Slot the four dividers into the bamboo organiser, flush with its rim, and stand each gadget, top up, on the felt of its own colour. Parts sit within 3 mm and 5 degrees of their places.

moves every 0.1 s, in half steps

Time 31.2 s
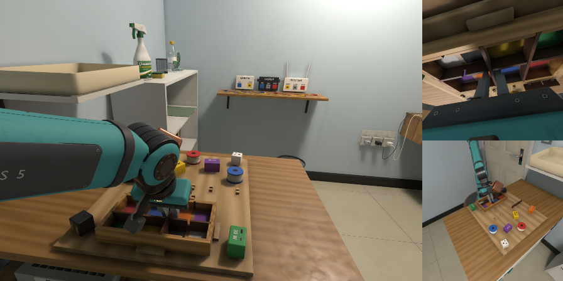C521 R477589358505589544401500511015

R499446498500502500500
R493452508497508500500
R485464517494518502500
R475476533490536503500
R464484544485552504500
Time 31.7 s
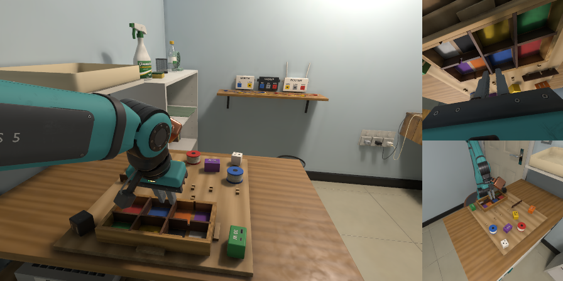C521 R475581361509591540403500523015

R455488556484564505500
R450492565481572508500
R448494570483576511500
R446496571483576514500
R445496569484576515500
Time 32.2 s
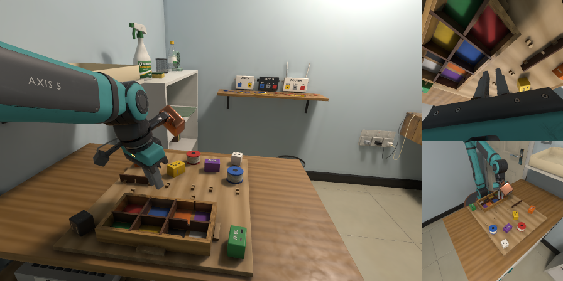C521 R464580375518596520427500568015

R445498566485576517500
R445498566488578517500
R445500566489578519500
R444500568492576522500
R447502568495574522500
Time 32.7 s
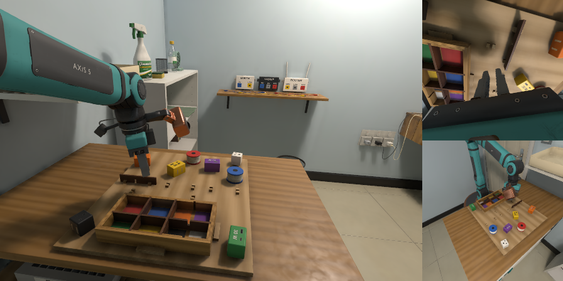C521 R453580389511599503473500596015

R450506563496570521500
R457510555498562520500
R468514541498546514500
R479514525500530510500
R489510512
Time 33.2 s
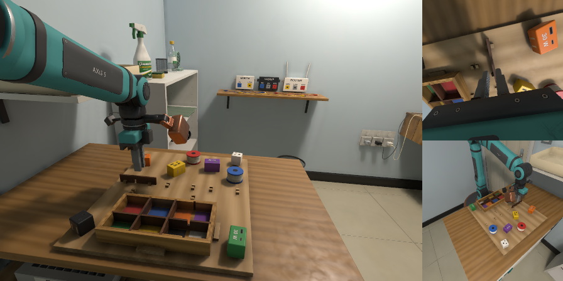C521 R446583398501600499509501600015

hold
hold
hold
hold
R500512497
R500526497
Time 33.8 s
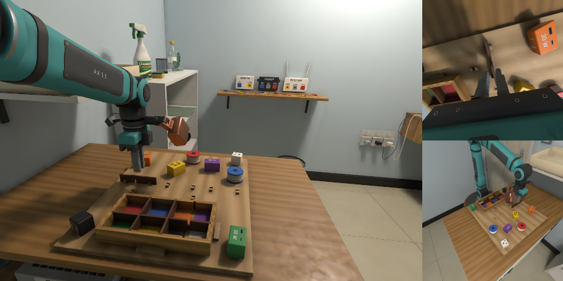C521 R445584399500600500510500599015

R500540497500502500500
R500548497
R500546497
R499538498
R499524498
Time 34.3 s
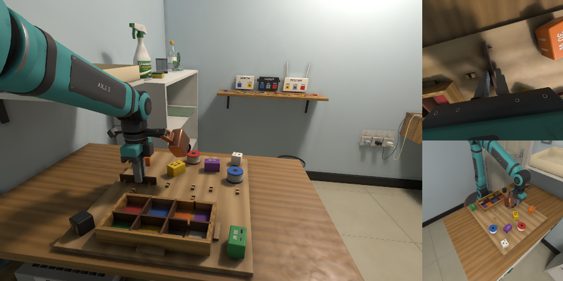C521 R445594399500600500511500599015

R499514498
hold
hold
hold
R502498499500500500485
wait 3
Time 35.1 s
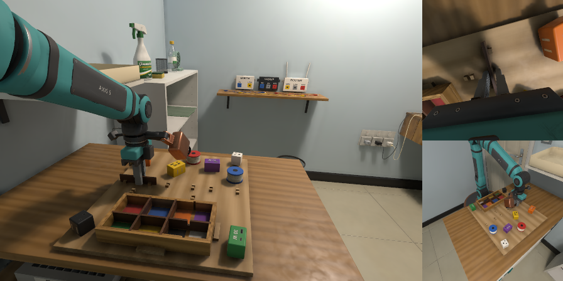C521 R445595399500600500511500599009

hold
hold
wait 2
R499482498
R502466496500498500500
R512446486500486500500
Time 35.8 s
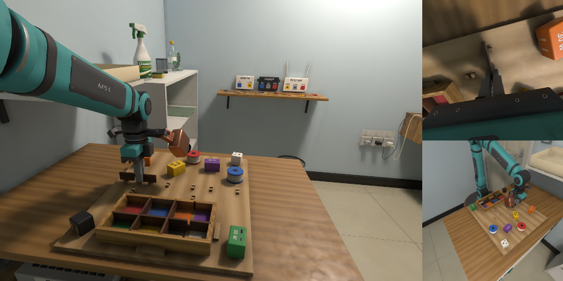C521 R445592398500600500511500599004

R526436469500472500500
R547440450500450500500
R563450432500434500500
R576466419500422500500
R581478415502418499500
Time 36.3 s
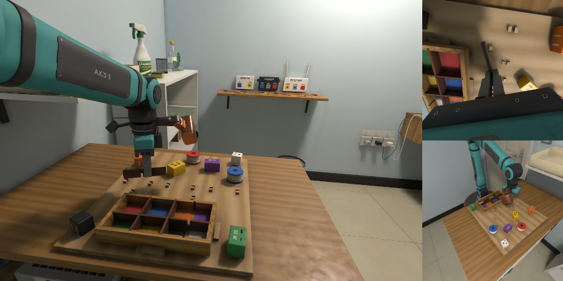C521 R457582387500600500471500596004

R582488414502416499500
R582494414500414500500
R581498412500414500500
R581498412500414500500
R583498411500414497500
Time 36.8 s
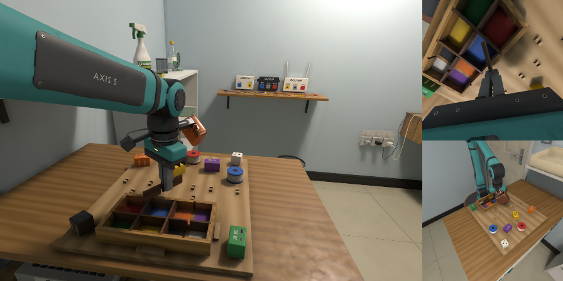C521 R474581370499600500421499562004

R582500414500416497500
R575504420499422498500
R565510431499430498500
R549514449500448500500
R533516464500466500500
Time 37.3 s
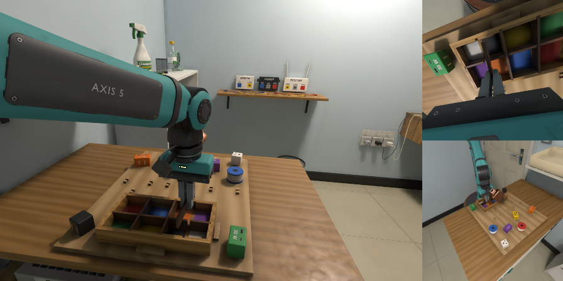C521 R488583355500600501401500517004

R517512479500482500500
hold
hold
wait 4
R498504501
R500508503
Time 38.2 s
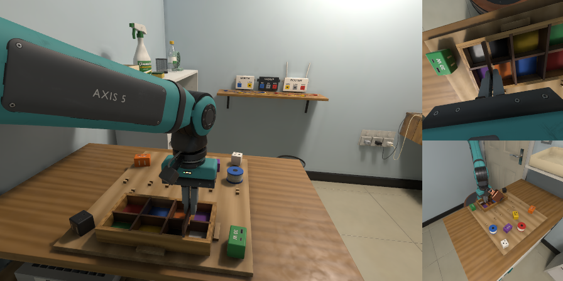C521 R489585354500600500401500511004

R500512503
R500512500
R499508496
R498506491
R498508491
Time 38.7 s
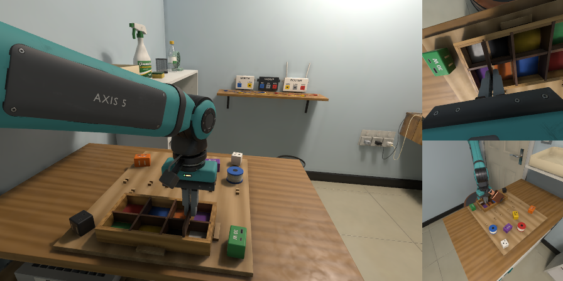C521 R489586354500600502401500511004

R498510491
R499508498
R498504501
R498508501
R500516500
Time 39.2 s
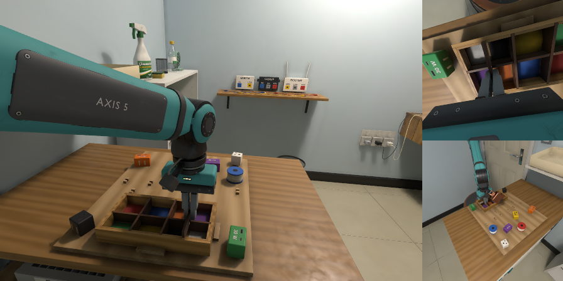C521 R489589354500600500401500511004

R500522500
R500520500
R499516498
R499510498
R499506498
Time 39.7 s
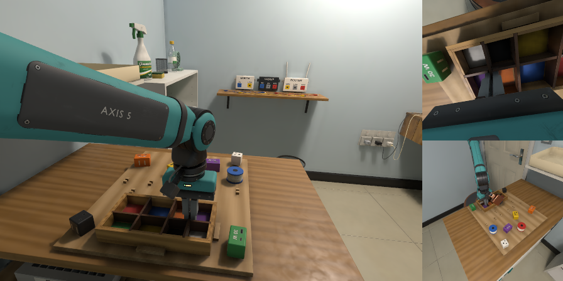C521 R489593354500600500401500511004

hold
hold
R499500498500500500511
hold
hold
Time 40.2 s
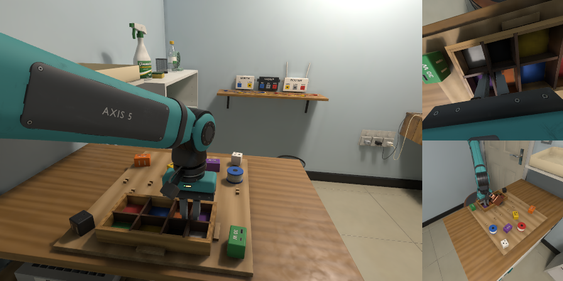C521 R489593354500600500401500511015

hold
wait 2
R500484497
R500470497
R499452498
R496446498
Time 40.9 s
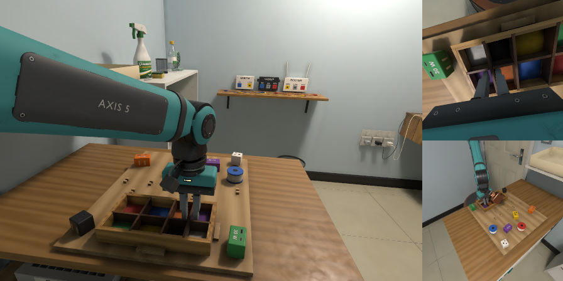C521 R489588354500600500401500511015

R483446498504504499500
R463452496509508498539
R430462492516514498500
R399472489520520497500
R372482487526524494500
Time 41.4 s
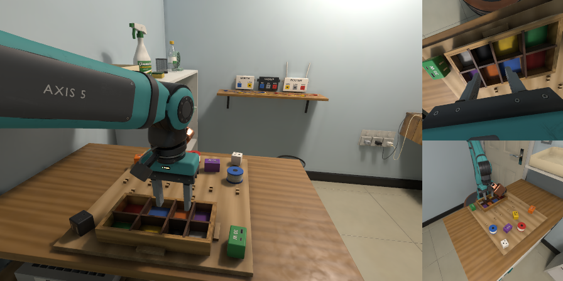C521 R477580353502600508402500520054

R361488486528526493500
R364494486528526493500
R372496487528524493500
R383498488525522493500
R392498489523520494500
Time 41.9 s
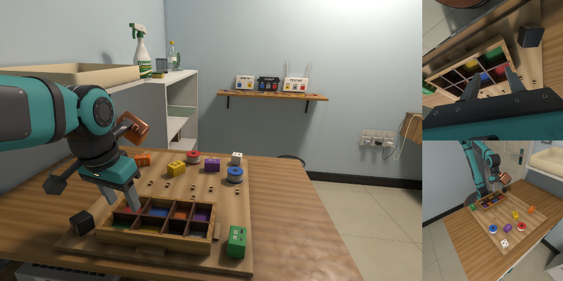C521 R451579350511596526407501537054

R399500489521518494500
R403502490519518495500
R407506489518516493500
R411510491517516492500
R431514494513512494500
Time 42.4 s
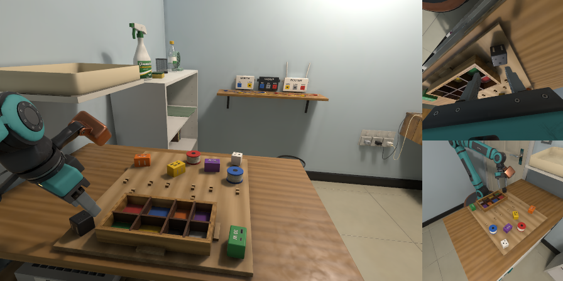C521 R432580348520591536412501548054

R451518496509510495500
R473514498
hold
R496502498
hold
hold
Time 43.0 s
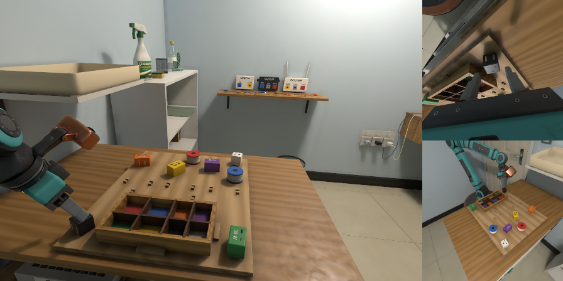C521 R427582348523590538414500551054

R502508503500498500500
R505516506
R507524509
R507526509
R506522508
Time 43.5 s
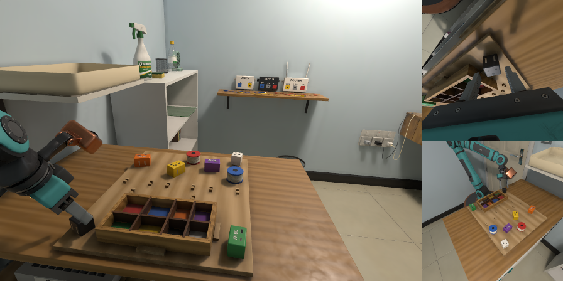C521 R428586349522590538413500550054

R503514508
hold
hold
hold
R500500497500500500480
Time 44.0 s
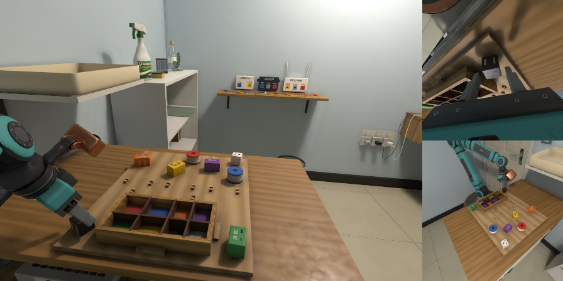C521 R429588350522590538414500550054

hold
hold
hold
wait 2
R500486500
R503470500
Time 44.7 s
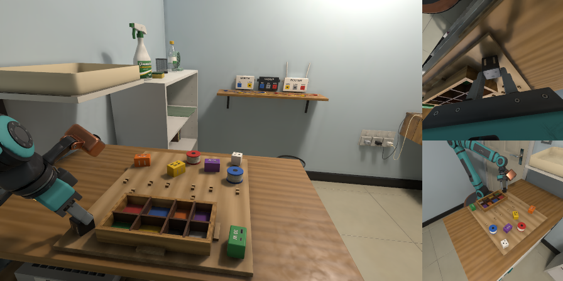C521 R429587350522590538413500550036

R517444499500496500500
R537426496500492500500
R561432493501486502500
R581450489500482500500
R591470489500480500500
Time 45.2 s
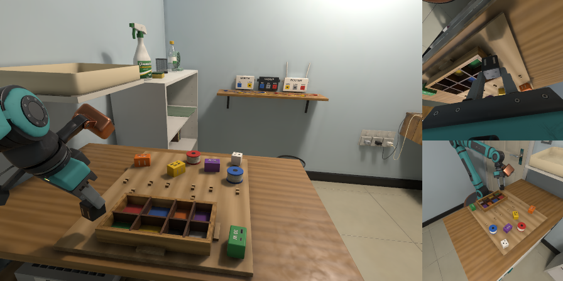C521 R439576349519590539410500543036

R597482490502478499500
R597492490502478499500
R597496490502478499500
R598498491502480499500
R598498491500480497500
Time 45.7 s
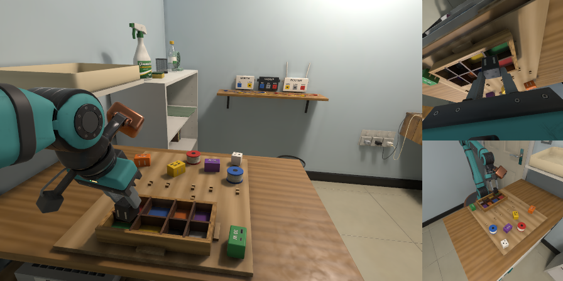C521 R459574347512590542404499528036

R601500491499480498500
R602502490499478498500
R607508489500478500500
R592514491500480500500
R568518492502486499500
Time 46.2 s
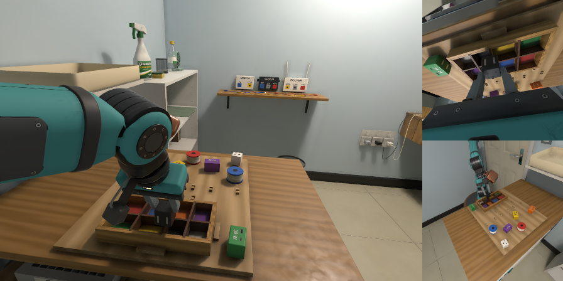C521 R479575346505590544401499513036

R537516496
hold
R506502498499498498500
R502500499
hold
